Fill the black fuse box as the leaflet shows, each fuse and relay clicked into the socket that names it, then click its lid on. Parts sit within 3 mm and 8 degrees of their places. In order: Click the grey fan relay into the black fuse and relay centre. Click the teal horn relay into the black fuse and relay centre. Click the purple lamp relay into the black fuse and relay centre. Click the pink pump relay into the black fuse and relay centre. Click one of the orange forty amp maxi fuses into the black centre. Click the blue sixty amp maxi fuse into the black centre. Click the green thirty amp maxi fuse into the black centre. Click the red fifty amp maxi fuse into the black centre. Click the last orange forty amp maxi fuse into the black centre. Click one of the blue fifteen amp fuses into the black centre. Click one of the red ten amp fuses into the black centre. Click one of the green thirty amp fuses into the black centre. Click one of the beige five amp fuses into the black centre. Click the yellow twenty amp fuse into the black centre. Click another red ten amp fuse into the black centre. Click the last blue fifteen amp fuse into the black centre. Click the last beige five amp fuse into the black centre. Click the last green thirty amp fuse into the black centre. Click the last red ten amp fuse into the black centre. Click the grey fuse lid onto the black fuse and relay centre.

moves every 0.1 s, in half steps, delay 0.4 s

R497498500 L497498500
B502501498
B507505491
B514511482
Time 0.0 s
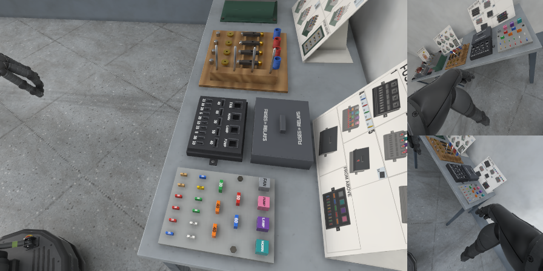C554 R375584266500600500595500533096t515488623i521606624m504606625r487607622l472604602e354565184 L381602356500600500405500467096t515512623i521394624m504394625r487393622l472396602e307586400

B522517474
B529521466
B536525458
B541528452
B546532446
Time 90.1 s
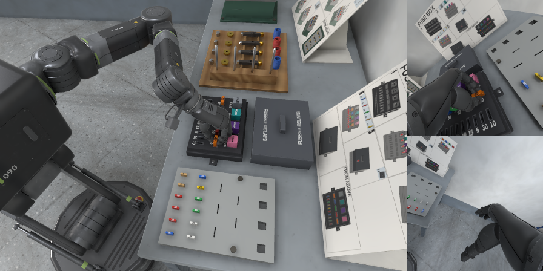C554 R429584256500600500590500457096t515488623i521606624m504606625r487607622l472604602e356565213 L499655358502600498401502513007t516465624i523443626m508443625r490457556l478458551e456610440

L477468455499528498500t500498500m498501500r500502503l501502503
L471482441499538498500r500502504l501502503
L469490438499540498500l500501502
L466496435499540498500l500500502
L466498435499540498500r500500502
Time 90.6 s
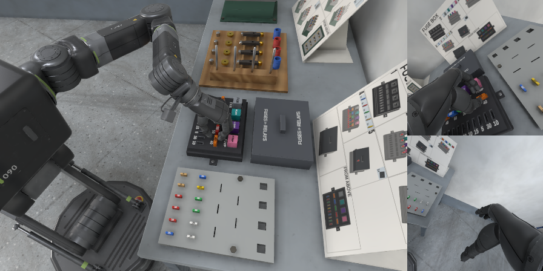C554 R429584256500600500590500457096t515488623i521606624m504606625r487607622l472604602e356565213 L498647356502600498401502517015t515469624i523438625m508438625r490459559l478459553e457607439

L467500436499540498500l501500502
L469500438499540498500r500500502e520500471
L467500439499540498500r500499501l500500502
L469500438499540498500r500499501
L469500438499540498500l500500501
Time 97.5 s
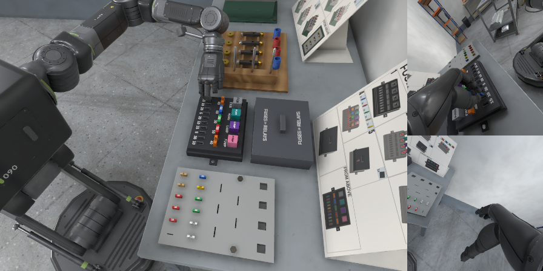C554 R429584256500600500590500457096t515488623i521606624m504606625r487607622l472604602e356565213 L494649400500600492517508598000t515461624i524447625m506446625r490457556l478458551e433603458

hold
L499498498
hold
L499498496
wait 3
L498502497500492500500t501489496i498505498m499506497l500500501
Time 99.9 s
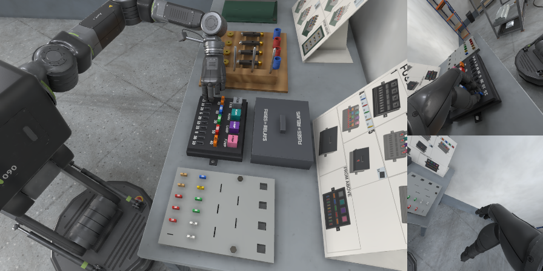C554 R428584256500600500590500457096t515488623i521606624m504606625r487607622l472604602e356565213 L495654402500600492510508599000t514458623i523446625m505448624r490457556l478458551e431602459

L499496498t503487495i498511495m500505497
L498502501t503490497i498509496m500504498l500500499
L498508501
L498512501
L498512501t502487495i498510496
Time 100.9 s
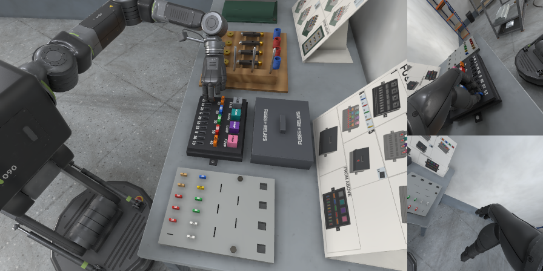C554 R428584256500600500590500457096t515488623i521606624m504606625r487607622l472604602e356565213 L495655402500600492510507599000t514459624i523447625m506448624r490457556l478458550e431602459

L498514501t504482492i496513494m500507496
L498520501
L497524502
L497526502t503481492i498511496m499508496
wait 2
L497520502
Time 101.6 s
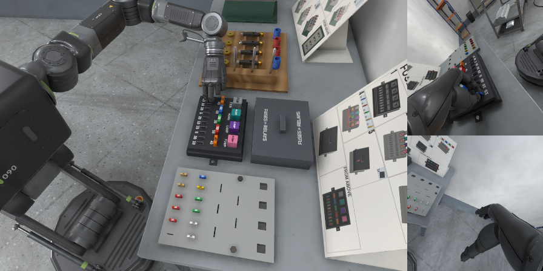C554 R428584256500600500590500457096t515488623i521606624m504606625r487607622l472604602e356565213 L496655402500600492510508599000t515458623i523447625m507448624r490457556l478458550e431602459

hold
hold
L498512501t503485493i497511495m499507497
L497504500t503486495i497511496m499506498
L499496498t502487495i497510496
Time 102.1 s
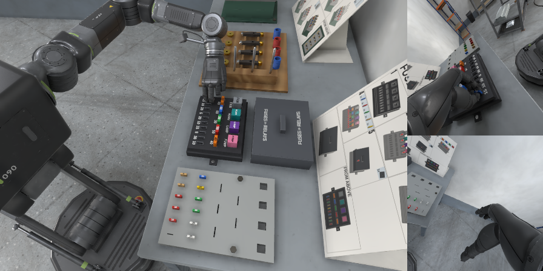C554 R428584256500600500590500457096t515488623i521606624m504606625r487607622l472604602e356565213 L496656403501600492510508599000t514456622i525445626m506449623r490457556l478458550e431602459

L499492498500498500500t502488495m500505498
L499492498497488500500
L498492501493478501500t502490496i498509496m500504498
L500494503491470502500t502493498i498507498m500502499e470490514
L500496503491466502500
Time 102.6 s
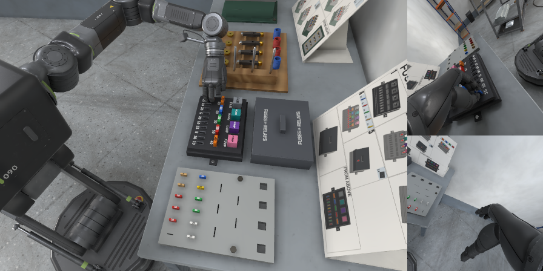C554 R429584256500600500590500457096t515488623i521606624m504606625r487607622l472604602e356565213 L496655403500600493510507599000t514457623i524445626m505449624r490457556l478458550e432602459

L500496503490466500500
L498500501490468500500t502492497m500503499
L498498501493480501500
hold
hold
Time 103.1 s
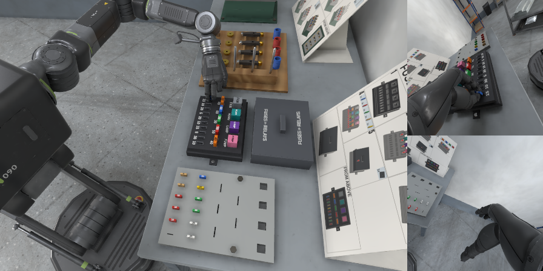C554 R429584257500600500590500457096t515488623i521606624m504606625r487607622l472604602e356565213 L496654403501599487487513598000t514457623i524445626m506449624r490457556l478458550e426600461

hold
L499500498497490500500
L497500500494480499500
L496498501494476499500
L497498500494480499500
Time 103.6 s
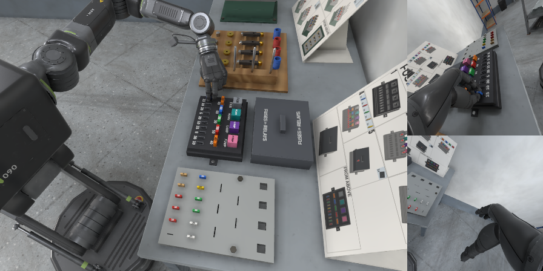C554 R429584256500600500590500457096t515488623i521606624m504606625r487607622l472604602e356565213 L496654403502598482475518595000t514457623i524445626m506449624r490457556l478458550e421598462

L499500498494488499500
L499504498
L499504498500498500500
L499504498
L499506498
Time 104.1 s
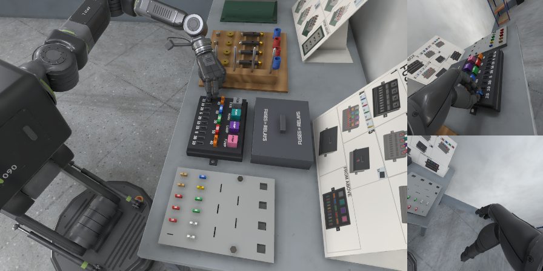C554 R429584256500600500590500457096t515488623i521606624m504606625r487607622l472604602e356565213 L496654403506598479461522589000t514457623i524445626m506449624r490457556l478458550e417596464

L499508498t502491497
Lt502489496i498508497m500504498
Lt502488496m500505498
Lt502487495i498509496
hold
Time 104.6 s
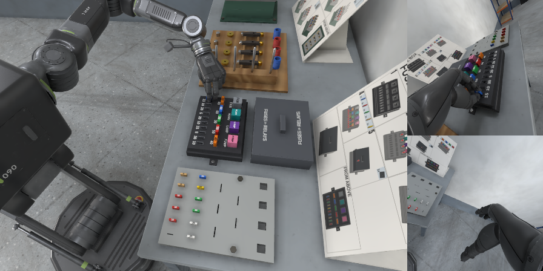C554 R429584256500600500590500457096t515488623i521606624m504606625r487607622l472604602e356565213 L496655403506597478459523589000t514457623i524445626m506449624r490457556l478458550e416596464

hold
L499504498
L499502498
hold
L499502496
hold
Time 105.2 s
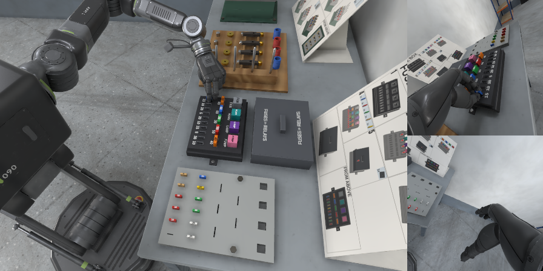C554 R428584256500600500590500457096t515488623i521606624m504606625r487607622l472604602e356565213 L496656403506597478459523589000t514457623i524446626m506449624r490457556l478458550e416596464

hold
L499502498
L498502501
hold
L498502501
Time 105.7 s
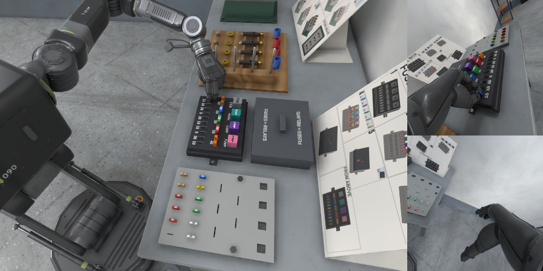C554 R429584256500600500590500457096t515488623i521606624m504606625r487607622l472604602e356565213 L496655403506597478459522589000t514457623i524446626m506449624r490457556l478458550e417596464

L499502498
hold
L499504498
L499506498
L499508498
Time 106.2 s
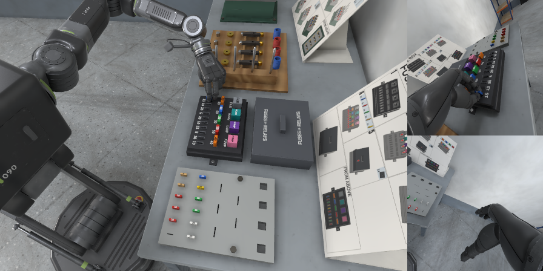C554 R429584256500600500590500457096t515488623i521606624m504606625r487607622l472604602e356565213 L496655404506597478459523589000t514457623i524445626m507449624r490457556l478458550e416596464

L499510498
hold
hold
L499504498
L499498498
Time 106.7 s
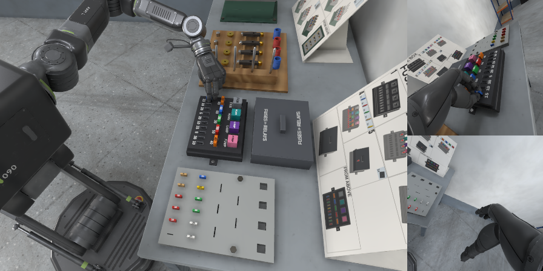C554 R428584256500600500590500457096t515488623i521606624m504606625r487607622l472604602e356565213 L496655403506597478459523589000t514457623i524445626m506449624r490457556l478458550e416596464

L498494497
L499494496
Lt501492497i498506498m499503498
L499498496
L499502496
L499504498
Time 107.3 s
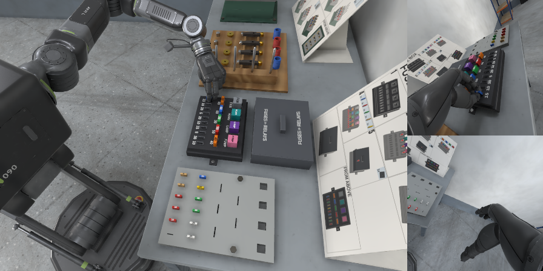C554 R429584256500600500590500457096t515488623i521606624m504606625r487607622l472604602e356565213 L496655403506597478459522589000t514457623i524445626m507449624r490457556l478458550e416596464

hold
L500502500t502491497
Lt502489496i498508497m500505498
L498502501t502488495
L500504500t502487495i498509497m500506498
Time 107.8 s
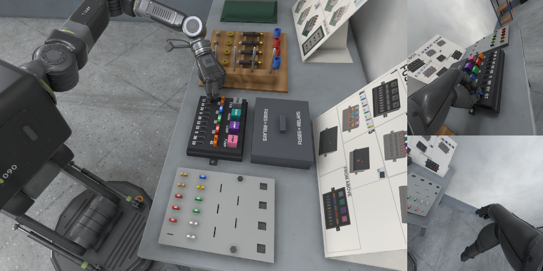C554 R429584257500600500590500457096t515488623i521606624m504606625r487607622l472604602e356565213 L496655403506597478460522589000t514457623i524445626m506449624r490457556l478458550e417596464

L500506500
L499508498
L497510500
hold
hold
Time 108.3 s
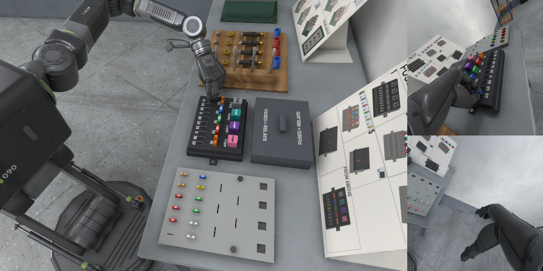C554 R428584256500600500590500457096t515488623i521606624m504606625r487607622l472604602e356565213 L496655403506597478460523589000t514456623i524445626m506449624r490457556l478458550e417596464

L499504498
L499498498
L499496498
L496494498
Lt501492497i498507497m500503498
hold
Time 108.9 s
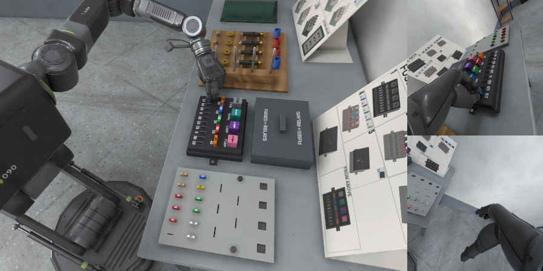C554 R428584256500600500590500457096t515488623i521606624m504606625r487607622l472604602e356565213 L496655403506597478460523589000t514456623i525445626m506449624r490457556l478458550e417596464

L499502498i498507498
L500504500
L499504498
Lt502491496i498507497m499504498
L500502500t502489496i498508497m499505498
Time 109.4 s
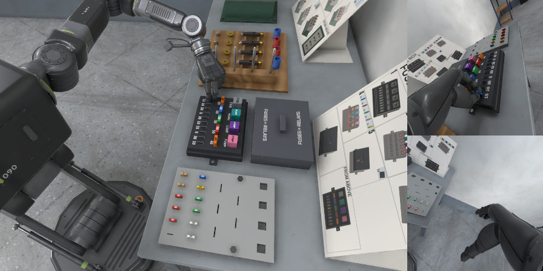C554 R429584256500600500590500457096t515488623i521606624m504606625r487607622l472604602e356565213 L495655403506597478460522589000t514456623i525445626m506449624r490457556l478458550e416596464

Lt502487495i498508497
L500504500i497509497m500506498
L500506500
L500508500
L498510501
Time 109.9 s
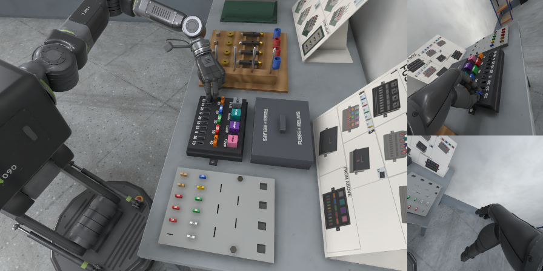C554 R429584256500600500590500457096t515488623i521606624m504606625r487607622l472604602e356565213 L496655403506597478460522589000t514456623i525446626m506449624r490457556l478458550e416596464

hold
hold
L499506498
L499502498t502490496i499507497m500504498
L499500498t501497499i500503499m500501499
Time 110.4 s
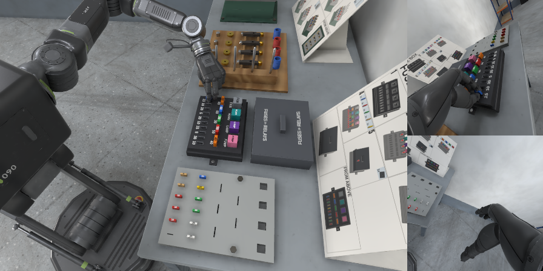C554 R428584256500600500590500457096t515488623i521606624m504606625r487607622l472604602e356565213 L496655403506597478460523589000t514456623i524445626m506449624r490457556l478458550e416596464

Lt500501500i500499500m500499500
Li499499500m500499500
Lt500502500i499498500m500498500
Lt500502500i499498500m500497500
Lt499503500i499497500m500495501
Li499497500m500495501
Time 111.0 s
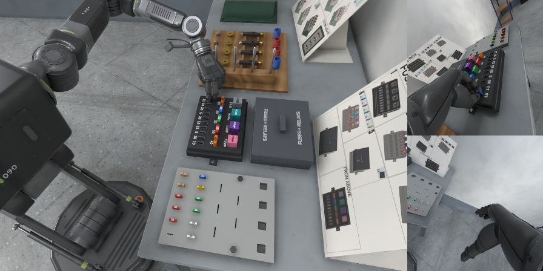C554 R429584256500600500590500457096t515488623i521606624m504606625r487607622l472604602e356565213 L496655404506597478459522589000t515457623i525444627m506449624r490457556l478458550e416596464

L500498497m500496501
Lm500497500
Li500499499
Lt500501500i500500499
hold
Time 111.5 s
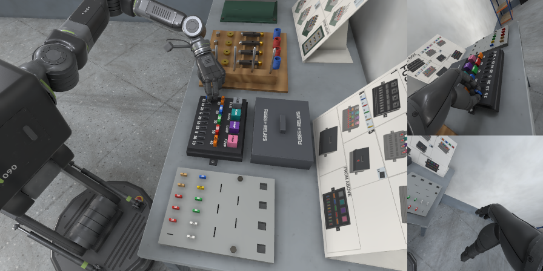C554 R429584256500600500590500457096t515488623i521606624m504606625r487607622l472604602e356565213 L495656403506597478460522589002t514460623i523440627m506445624r490457556l478458550e416596464

Lm500501500
Lt500501500
hold
Li500501500m500501500
hold
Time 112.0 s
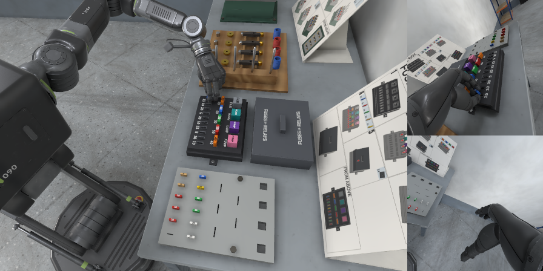C554 R429584256500600500590500457096t515488623i521606624m504606625r487607622l472604602e356565213 L496656403506597478460522589005t514460623i523439626m506442624r490457556l478458550e416596464

hold
hold
L500496500t500501501
L502494499
L502494499
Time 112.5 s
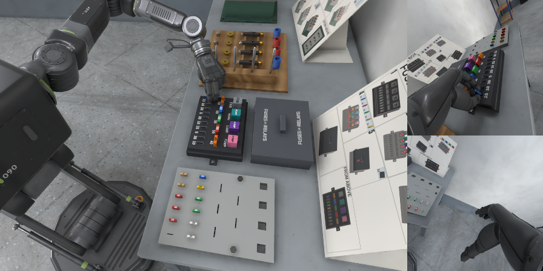C554 R429584256500600500590500457096t515488623i521606624m504606625r487607622l472604602e356565213 L496656403506597478460522589004t514461623i523439626m506443624r490457556l478458550e416596464

L502494499t500499499
L502492499t500499499
hold
L499494498
hold
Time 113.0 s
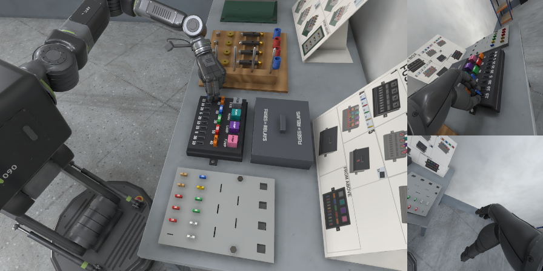C554 R429584256500600500590500457096t515488623i521606624m504606625r487607622l472604602e356565213 L496655404506597478460522589005t514462624i523439626m506444624r490457556l478458550e417596464

hold
hold
L499492498
L499482498
L499470493500492500500
L500464484500482500500
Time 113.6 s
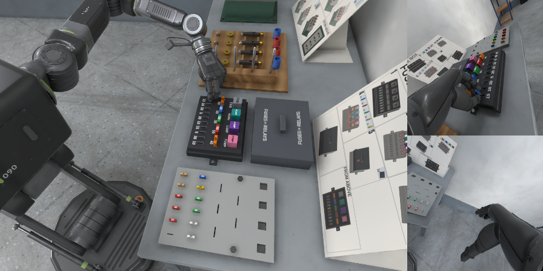C554 R429584256500600500590500457096t515488623i521606624m504606625r487607622l472604602e356565213 L496654404506597478460522589004t514461623i523439626m506444624r490457556l478458550e417596464

L503466465501472502500
L508474443503466500500
L512484424502464499500e518488494
L512492416499464498500e533490490
L512496416499466498500e544494485
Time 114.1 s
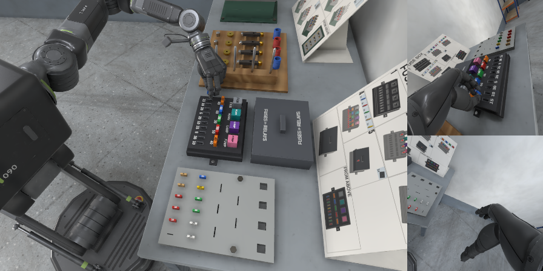C554 R429584256500600500590500457096t515488623i521606624m504606625r487607622l472604602e356565213 L497648402507597479452522585004t514461623i523439626m506444624r490457556l478458550e415594464

L511498417500468500500e556514484
L512498419500468500500e563548486
L516496414499464498500e579578473
L518496409499462498500e596596454
L518498407499460498500e606612431
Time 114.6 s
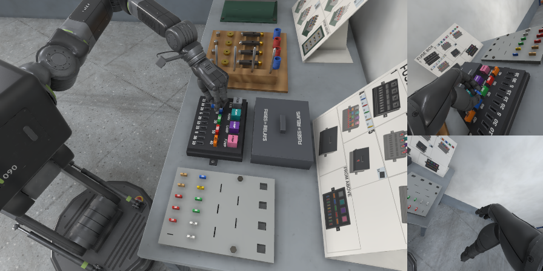C554 R429584256500600500590500457096t515488623i521606624m504606625r487607622l472604602e356565213 L500646383513598483429521567004t514461623i523439626m506444624r490457556l478458550e421591462

L518494407500462497500e607606410
L515498406500462500500e605594388
L517498405502460499500e600576369
L515498406502460499500
L514498405502462499500
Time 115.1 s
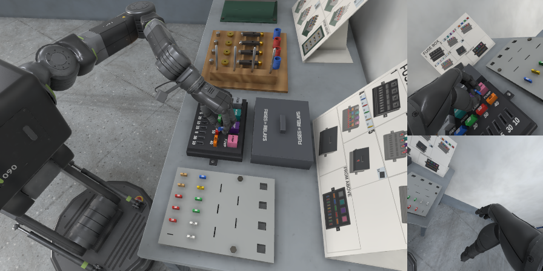C554 R429584256500600500590500457096t515488623i521606624m504606625r487607622l472604602e356565213 L504646360518598487412522541004t514461623i523439626m506444624r490457556l478458550e442611452

L514498405503464500500
L513502403503462500500
L512510406502462499500
L511522417502462499500
L508540443500462500500e504512405
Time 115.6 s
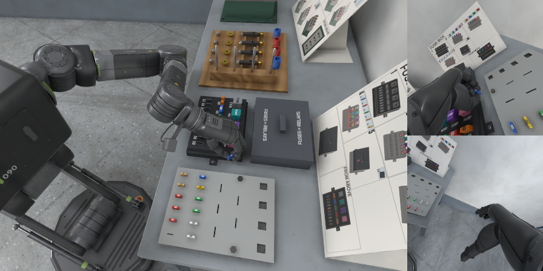C554 R429584256500600500590500457096t515488623i521606624m504606625r487607622l472604602e356565213 L508646336521597494403522509004t514461623i523439626m506444624r490457556l478458550e466630419

L505550468500464500500e497510436
L502550486499466498500e503490459
L500540497499472498500e512462480
L501526504500484500500e511468494
L499514506500494500500e504490499
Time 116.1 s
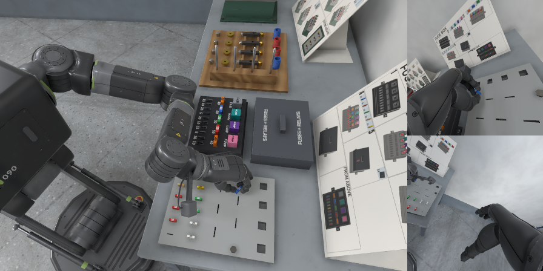C554 R429585256500600500590500457096t515488623i521606624m504606625r487607622l472604602e356565213 L511652316521598502405521476004t514461623i523439626m506444624r490457556l478458550e472634386

hold
hold
hold
Lt501501502i500506500m500502501r500503510l501503509
hold
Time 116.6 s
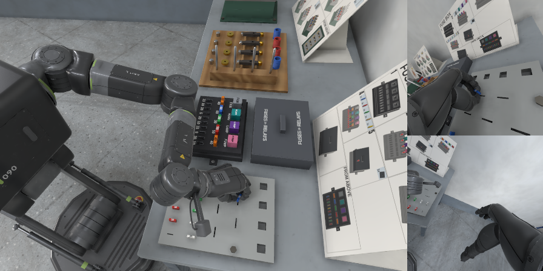C554 R429585256500600500590500457096t515488623i521606624m504606625r487607622l472604602e356565213 L511660315522597506411522461004t514461623i523439626m506444624r490457556l478458550e474630380

Lt501499501i500507499m500503501
Lt500496500i500506499m500504500
Lt500495500m500504500
Lt501498499i500502499m500500499
Lt501494497i499504498m500501498r500500498l500500499
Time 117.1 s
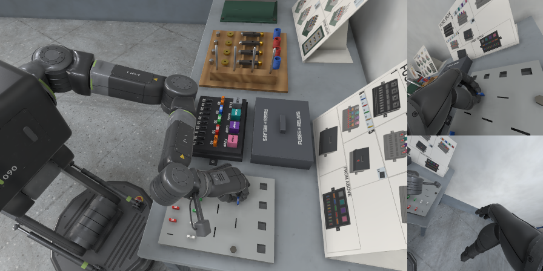C554 R429584256500600500590500457096t515488623i521606624m504606625r487607622l472604602e356565213 L511660315522597506411522461002t515462624i523444626m506445625r490460565l479461558e474630380

Lt502490495i498506497m500503497r500500497l501500497
hold
Lm500503499r500500497l501499497
Lt502492498r500500497l501500497
hold
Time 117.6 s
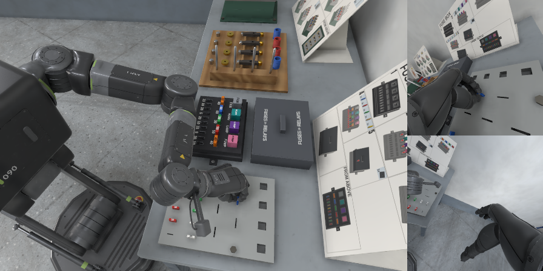C554 R429584256500600500590500457096t515488623i521606624m504606625r487607622l472604602e356565213 L511660315522597506411522461000t515460624i524447625m506448624r490460565l479461559e474630381

Lr500500497l500500498
L500498503l500500498
L501498504
Lt501495498m500501500r500499498l500499498
L498500504t501496499i499505499l500499500
